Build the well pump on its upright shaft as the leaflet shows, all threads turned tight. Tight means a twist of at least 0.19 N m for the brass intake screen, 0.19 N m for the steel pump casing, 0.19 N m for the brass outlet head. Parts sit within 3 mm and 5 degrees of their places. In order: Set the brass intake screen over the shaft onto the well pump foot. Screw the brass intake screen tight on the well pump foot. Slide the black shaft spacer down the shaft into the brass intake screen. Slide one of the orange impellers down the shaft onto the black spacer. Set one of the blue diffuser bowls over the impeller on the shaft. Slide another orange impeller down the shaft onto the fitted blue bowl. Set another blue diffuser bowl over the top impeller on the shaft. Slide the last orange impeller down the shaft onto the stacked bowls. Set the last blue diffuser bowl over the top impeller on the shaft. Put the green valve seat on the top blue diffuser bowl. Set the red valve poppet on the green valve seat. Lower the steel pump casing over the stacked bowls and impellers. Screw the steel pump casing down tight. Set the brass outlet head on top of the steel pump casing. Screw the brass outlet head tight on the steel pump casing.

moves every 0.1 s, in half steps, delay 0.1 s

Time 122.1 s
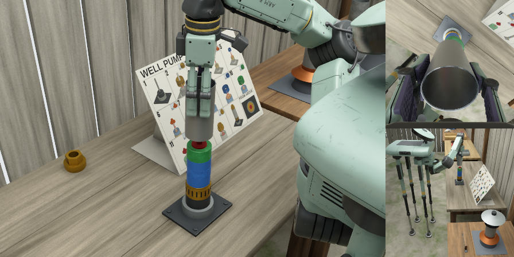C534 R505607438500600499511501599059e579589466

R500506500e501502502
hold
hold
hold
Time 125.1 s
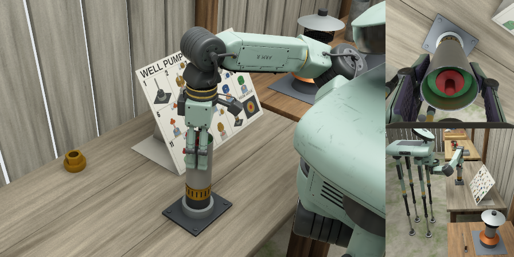C534 R505640438500600500537500593059e587600470

R500504500500620500500e513476484
R500504500500622500500e502498499
R499504498500622500500e501496497
R499504498500620500500e500500500
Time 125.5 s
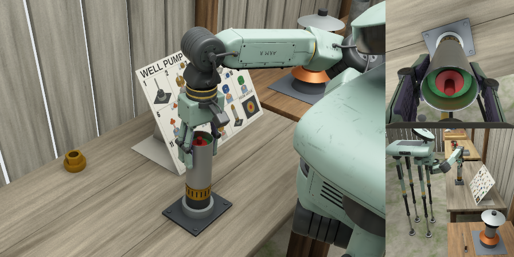C534 R505640438500600500590500544059e589597468

R499504498500618500500e500500500
R500504500500620500500e498502501
R500504500500622500500e499504503
R499504498500620500500e498502501
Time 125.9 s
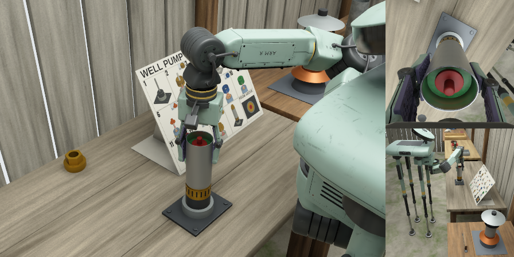C534 R505640438500600500589500454059e589597468

R499504498500620500500e498504504
R499504498500622500500e502498499
R500504500500620500500e500500500
R500504500500620500500e502500499
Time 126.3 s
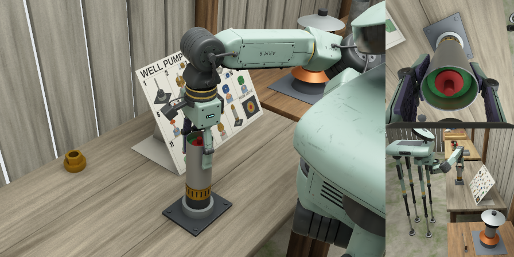C534 R505640438500600500524500403059e589597468

R500504500500620500500e500502500
R500504500500622500500e499504503
R500502500500620500500e499502503
R500502500500620500500e502494496
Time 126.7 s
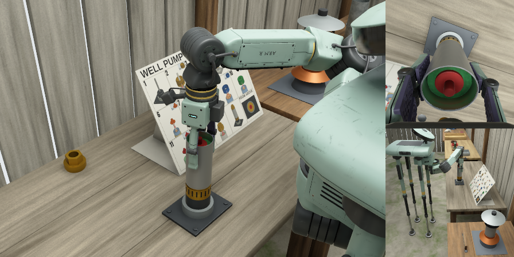C534 R505641438500600500454500411059e589597468

R500502500500620500500e502496496
R500502500500622500500e501498497
R500500500500618500500e500500500
R500500500500618500500e501502502
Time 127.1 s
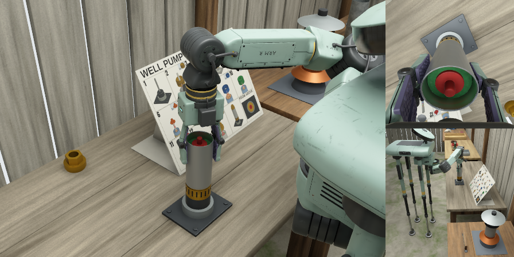C534 R505641438500600500401500487059e589596467

R500500500500614500500e504488492
R500500500500596500500e503490493
R500500500500574500510e504492495
R500500500500540500507
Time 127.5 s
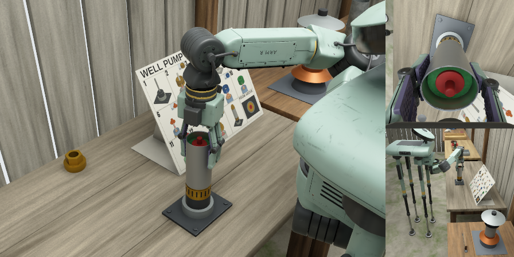C534 R505641438500600500414500551059e590595466

hold
hold
R500500500500492500500
R500500500500460500500
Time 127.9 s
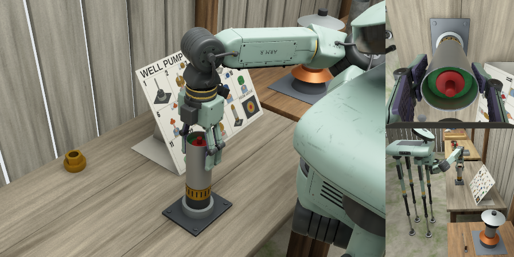C534 R505641438500600500424500565066e590594466

R500500500500422500500
R500502500500394500500e463570541
R500502500500378500500e470556532
R497500499500376500500e486520512
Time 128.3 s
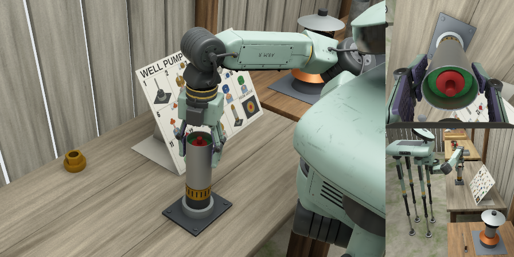C534 R505641438500600500401500514066e585605473

R500500500500372500500e497498499
R500500500500374500500e497498499
R500500500500374500500e498502501
R499500498500374500500e497502502
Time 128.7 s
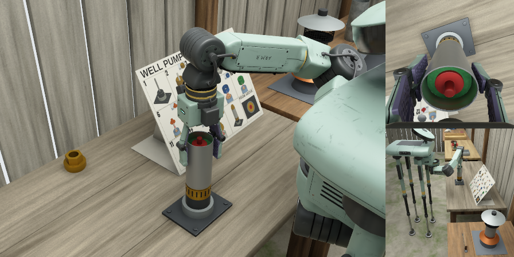C534 R505641438500600500427500431066e584606473

R502500499500372500500e498502501
R502500499500372500500e500502500
R500500500500374500500e502498499
R500500500500374500500e502498499
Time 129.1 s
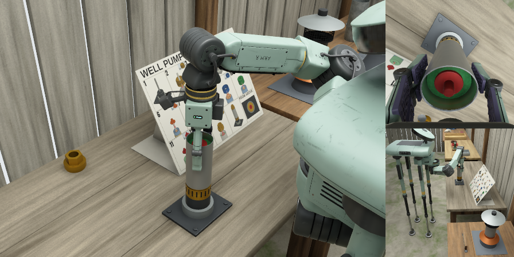C534 R505641438500600500498500400066e584606473

R500500500500374500500e502498499
R500500500500372500500e498502501
R500500500500374500500e499504503
R501500502500374500500e499504503
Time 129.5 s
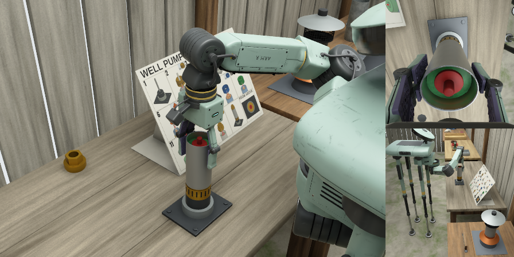C534 R505641438500600500577500436066e584606473

R501500502500372500500e501504502
R500500500500372500500e500500500
R500500500500378500500e503496498
R500500500500398500500e502498499
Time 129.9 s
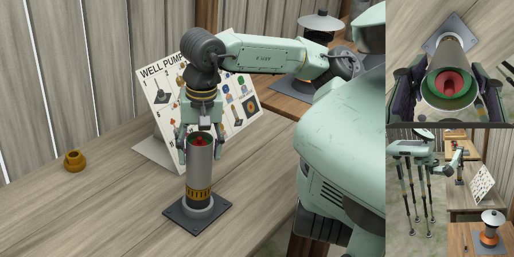C534 R505641438500600500598500519066e584607473

R500500500500424500483e506490494
R500500500500458500500e506488494
R500500500
hold
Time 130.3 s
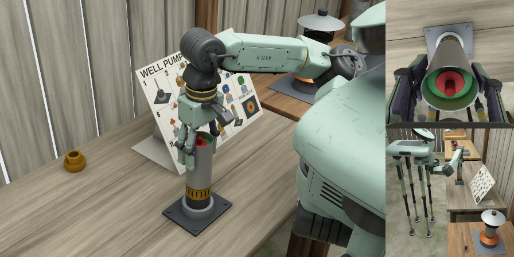C534 R505641438500600500573500569063e585605473

hold
hold
hold
hold
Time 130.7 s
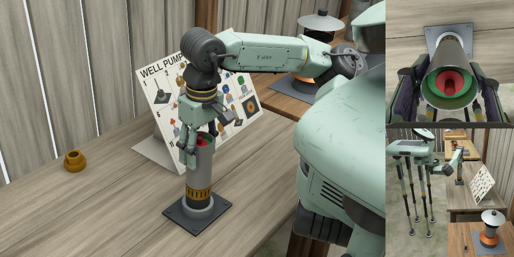C534 R505640438500600500572500569059e585605473

hold
hold
R500502500500540500500
R500502500500582500500
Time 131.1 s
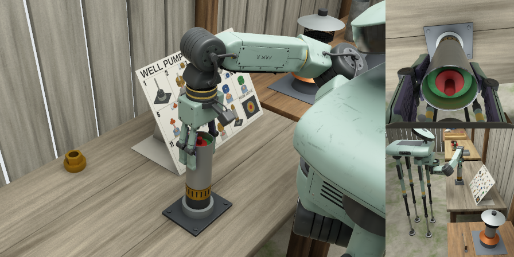C534 R505641438500600500578500563059e585603472

R500502500500612500500
R500502500500622500500e518462473
R500502500500628500500e507484488
R500502500500628500500e499504503
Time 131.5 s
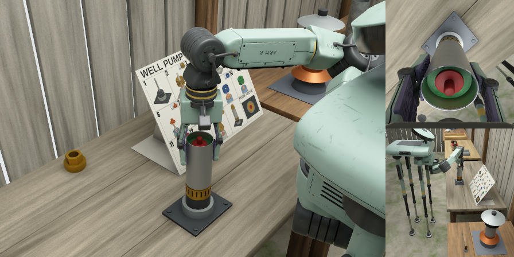C534 R505641438500600500600500496059e589595467

R500502500500626500500e498506504
R500502500500626500500e498504501
R500502500500624500500e500500500
R500502500500628500500e500500500
